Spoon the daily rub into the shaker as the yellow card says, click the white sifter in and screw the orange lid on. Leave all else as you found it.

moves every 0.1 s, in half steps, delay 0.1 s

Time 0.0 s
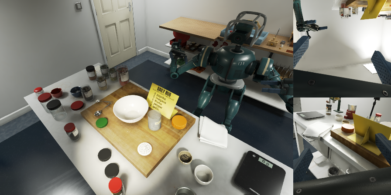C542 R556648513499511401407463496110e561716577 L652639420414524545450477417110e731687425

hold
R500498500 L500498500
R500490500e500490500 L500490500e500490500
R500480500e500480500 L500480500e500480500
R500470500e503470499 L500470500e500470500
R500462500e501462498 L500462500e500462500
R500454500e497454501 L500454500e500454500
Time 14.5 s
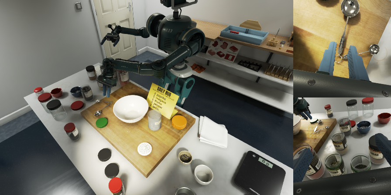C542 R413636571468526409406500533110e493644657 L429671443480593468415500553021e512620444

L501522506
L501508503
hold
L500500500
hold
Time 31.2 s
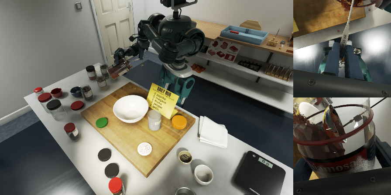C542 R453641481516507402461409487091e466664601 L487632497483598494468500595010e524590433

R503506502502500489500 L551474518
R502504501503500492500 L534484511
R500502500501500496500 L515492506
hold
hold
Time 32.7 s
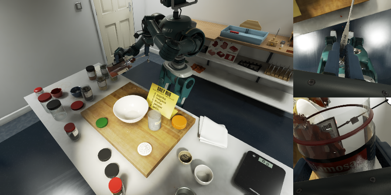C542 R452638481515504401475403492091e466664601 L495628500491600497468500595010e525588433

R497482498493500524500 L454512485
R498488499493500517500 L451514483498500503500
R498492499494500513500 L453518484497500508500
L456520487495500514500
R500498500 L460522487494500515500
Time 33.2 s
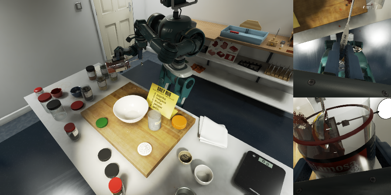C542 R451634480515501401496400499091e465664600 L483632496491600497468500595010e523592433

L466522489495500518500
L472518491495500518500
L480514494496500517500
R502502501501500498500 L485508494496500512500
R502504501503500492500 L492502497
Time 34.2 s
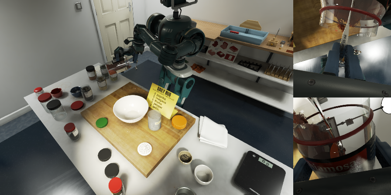C542 R451636480515503401483402494091e465664600 L475636493476597492468500595010e523594433

R508520503510500471500 L551482518504500491500
R506516502507500476500 L558474521503500492500e508476498
R504510501506500480500 L566470521
R503508502506500485500 L567468522
R503506502505500489500 L555472519
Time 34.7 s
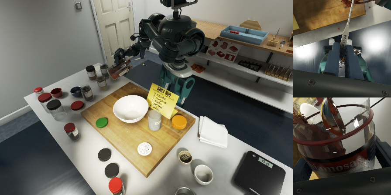C542 R453641481516507402459410486091e466665601 L489630498483598494468500595010e525589433

R504506501503500492500 L540478513
R503504499501500496500 L522488508
L509496504
hold
R499498502500500500500
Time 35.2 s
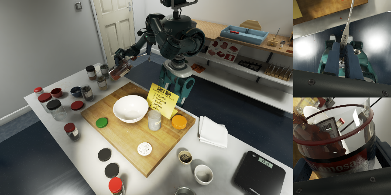C542 R454643481517509402453413484091e467665601 L498626501484598494468500595010e526585433

hold
R500498500
hold
hold
R500494500497500508500 L498502499501500498500
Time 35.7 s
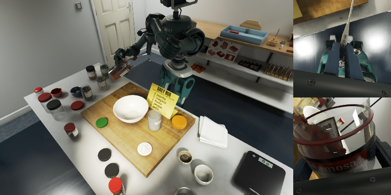C542 R454643481517509402453413484091e467665601 L498626501484598494468500595010e526585433

R498488499493500517500 L494504498501500496500
R494478498488500531500 L488508496503500492500
R489470498486500541500 L485512494504500491500
R489466498484500547500 L477514491
R492466497484500547500 L469516488
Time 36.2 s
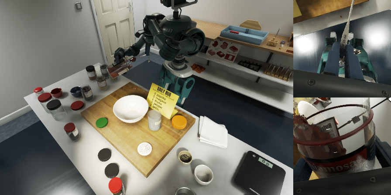C542 R452639481516505401472405491091e466664601 L496627500489599496469500595010e525588433

R495470497486500541500 L460520487498500506500
R497474498487500537500 L450520485496500512500
R497480501490500529500 L444518483494500515500
R499484502494500520500 L440516481494498515500
R500490500496500512500 L445514481495500514500
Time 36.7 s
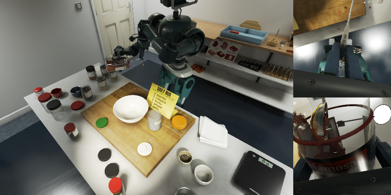C542 R451631480515499401508400503091e465664599 L484633497483598494468500595010e524592433

L454510483496500512500
L463508487496500512500
L468508490496500512500
R502502501501500496500 L476508493496500509500
R502506501502500489500 L485504494498500506500
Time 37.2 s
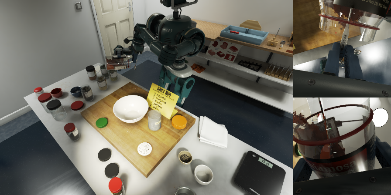C542 R451630480515498401513401504091e464663599 L472636493472596491468500595010e523594433

R502512501505500482500 L492500497500500500500
R502516501509500477500 L500498500502500494500
R502522501510500471500 L514496505504500491500
R503526502512500465500 L526496508505500489500
R506528502513500460500 L541494514504500488500e502492501
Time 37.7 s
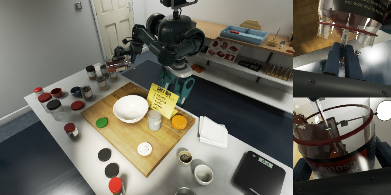C542 R451634480515501401495400498091e465664600 L471636492474596491468500595010e523594433

R508528503513500460500 L552490519504500488500e504484501
R506524502511500466500 L560482522502500489500
R506518502509500472500 L566476521503500492500
R506512502508500478500 L567470522
R506510502506500485500 L567468522
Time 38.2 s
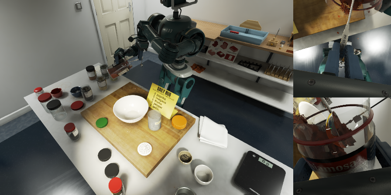C542 R453641481516507402462408488091e466665601 L485632497483598494468500595010e524591433

R503506502505500489500e497496505 L555472519
R502506501503500492500 L541478514
R500502500501500496500 L522488508
L509496504
hold
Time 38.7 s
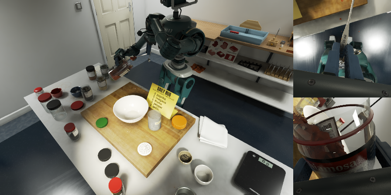C542 R454643481517509402453413484091e466665602 L498626501483598495468500595010e526585433

hold
hold
hold
R498498499502500494500 L499492487500504500500
R494498498506500485500 L499482473500508500500e534486482
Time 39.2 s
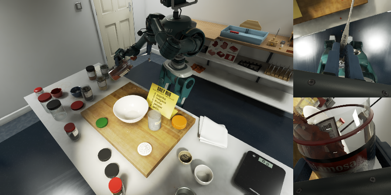C542 R454643481517509402453413484091e466665602 L498626501483598495468500595010e526585433

R486500495508500474500 L499474448500512500500e559486468
R483500493512500465500 L498474428499516502500e573502458
R485498494514500459500 L498480411501520503500
R488496496513500456500 L499486402499520502500
R492496497515500454500 L503492400499520502500
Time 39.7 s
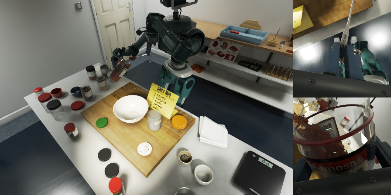C542 R450643480520513403432431477091e464663599 L498620486482598497481499598010e541586424

R496494499516500455500 L508498401499520502500
R496496499516500455500 L509502399499522502500
R497500498515500454500 L510506400498522503500
R497502498515502454500 L513508400498520503500
R496504499515500457500 L515508401499520502500
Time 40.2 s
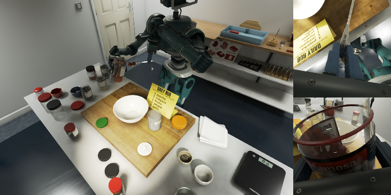C542 R449642479527517405410469469091e461660596 L500620459481598501500499600010e564597416

R496504499512500465500 L516510402499522502500e569512502
R496504499508500474500 L518514403499522502500
R498502499505500486500 L520516404498520503500
R500500500502500494500 L522518404499522502500
L524520405499522502500
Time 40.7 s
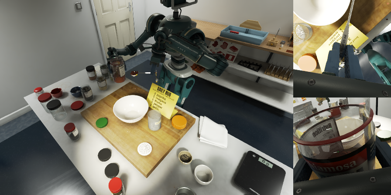C542 R448643479531518407405499468091e460659595 L504624433480598506519498598010e582601416

L526524406499522502500
L529528408497522501500
L531530409497522501500
L530534411498522503500
L531538412498522503500
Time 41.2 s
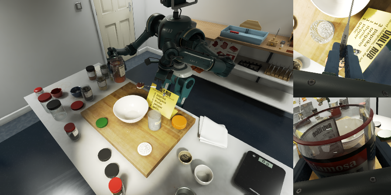C542 R448643479531517407405500468091e460659595 L512630408481598510539499592010e590604418

L533544416499522502500
L533550421499524502500
L530560428499524502500
L526566438496524502500
L515564450488524506500
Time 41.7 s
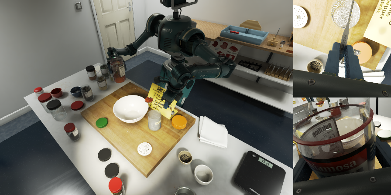C542 R448643479531518407405500468091e460659595 L521643386481597515558499582010e592606418

L505554465478522511500
L499534477462520520500
L495514487448520530500
L493498493441520537500
L492490497437520539500
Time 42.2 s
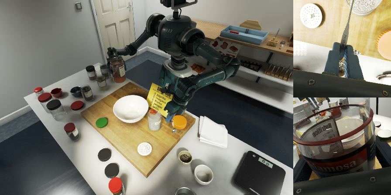C542 R448643479531517407405500468091e460659595 L522655377469595493571528564010e602606422

L493488500437518539500
L493486503438518537500e561480545
L493488503446520536500e546490536
L492488504453520533500e532504527
L495490504460520530500e529526522
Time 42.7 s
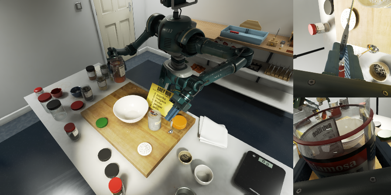C542 R448643479531517407405500468091e460659595 L520653376436563456561576521010e620600433

L495490504464520528500
L496492502467520526500
L498496503469520525500
L496494502465522527500
L496492502457524531500e498582518
